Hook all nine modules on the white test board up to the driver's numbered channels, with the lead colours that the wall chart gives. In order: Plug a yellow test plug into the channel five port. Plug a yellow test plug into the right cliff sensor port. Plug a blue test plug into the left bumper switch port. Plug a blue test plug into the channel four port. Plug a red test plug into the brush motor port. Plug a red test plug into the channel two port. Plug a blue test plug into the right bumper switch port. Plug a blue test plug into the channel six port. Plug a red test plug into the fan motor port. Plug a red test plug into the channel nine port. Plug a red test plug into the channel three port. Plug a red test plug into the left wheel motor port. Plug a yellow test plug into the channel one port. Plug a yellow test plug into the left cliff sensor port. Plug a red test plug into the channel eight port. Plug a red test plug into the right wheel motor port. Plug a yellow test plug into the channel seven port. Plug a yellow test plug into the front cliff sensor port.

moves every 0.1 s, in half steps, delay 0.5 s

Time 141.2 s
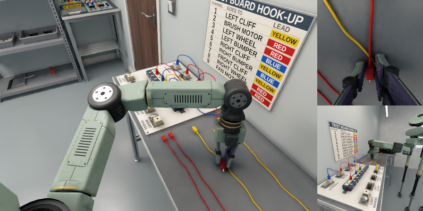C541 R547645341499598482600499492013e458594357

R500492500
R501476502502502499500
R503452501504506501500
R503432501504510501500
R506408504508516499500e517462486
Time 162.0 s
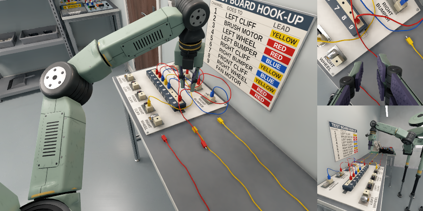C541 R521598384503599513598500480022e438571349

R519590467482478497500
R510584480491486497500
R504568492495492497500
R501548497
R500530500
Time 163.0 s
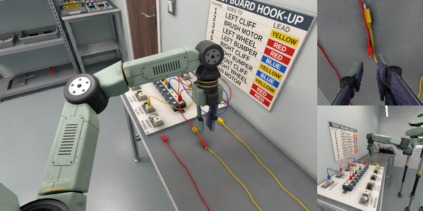C541 R535627363505597478598500522022e446584355

R498506501507498502500
R498514501516496503500
R497524499523492505500
R497532499525490505500
R497544499518492505500
R498550501511496503500
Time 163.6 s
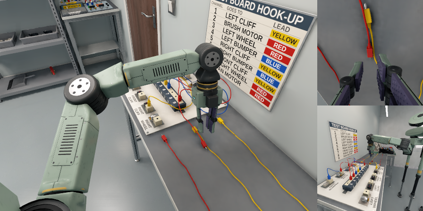C541 R535628363505597478597500523022e445584355

R500546500
R500536500
R500524500
R500514500
hold
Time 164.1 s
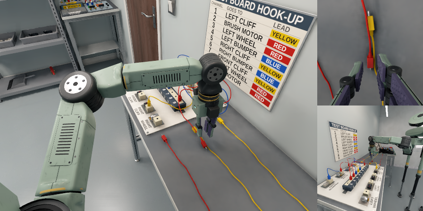C541 R534636363501600496596500529022e444582354

R500502500
hold
hold
R500500500494498500500
R500502500489498497500
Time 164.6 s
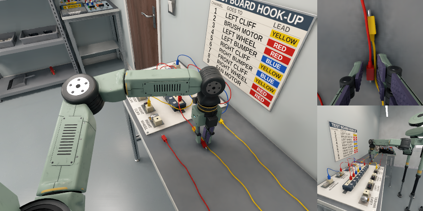C541 R534643363501600497596500530022e443584355

R500504500488500495500
R500508500488500495500
R500506500491500497500
R500506500
hold
hold
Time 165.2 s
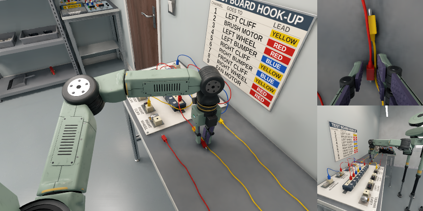C541 R534644363502600493595500530022e443586356

hold
R500500500500500500478
hold
hold
hold
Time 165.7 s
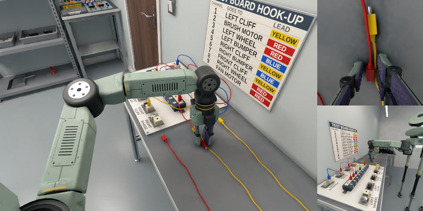C541 R534645363504599487595500530022e442589356

hold
hold
hold
hold
R501492502500502500500
R501476502500504500500
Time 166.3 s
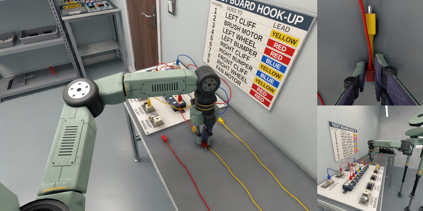C541 R534645363504599487595500530013e442589356

R503452501502510499500
R501432502504516501500
R499412509507522502500
R494392514509530503500
R487390519513538502500
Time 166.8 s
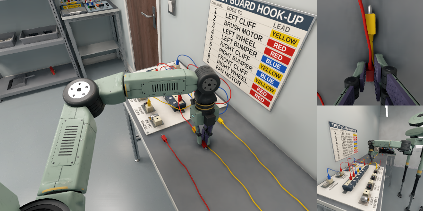C541 R534644363504599487596500529012e442588356

R481396525519546500500
R472412530521548500500
R465426534523546499500
R453436544526546496500
R442448554527542493500
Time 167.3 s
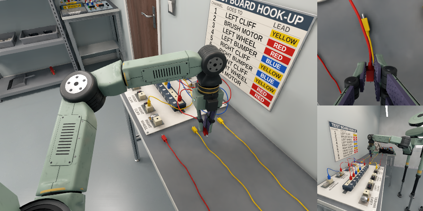C541 R533623365501600492599499510012e445577352

R432460564529536491500e419508490
R426468570527532487500
R421474576529530484500
R416476580529526484500
R415482580528522483500
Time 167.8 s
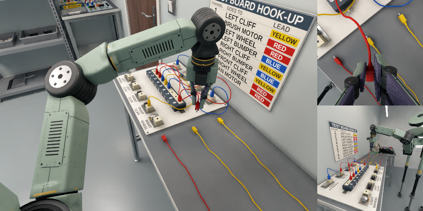C541 R524602374504599512595500469012e436570348

R411486583527520481500
R411490583527520481500
R409494584527518481500
R411496583525516479500
R408498586524516477500
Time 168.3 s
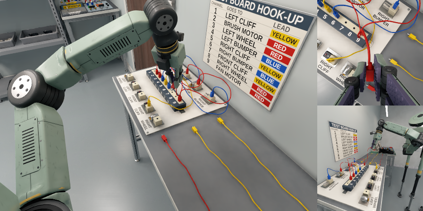C541 R505594393522592532583500445012e412577345

R407500589524516476500
R409502588524516476500
R409506590524514476500
R411508588524514476500
R410514592523514474500
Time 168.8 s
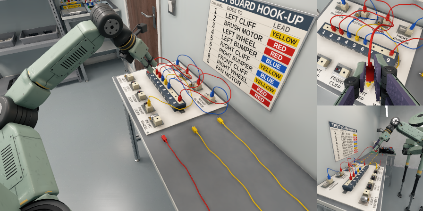C541 R484592412541579546574500433012e395591340

R416518592523514474500
R427532593520512472500
R443550592520508472500
R462578584517504475500
R482606569515500481500
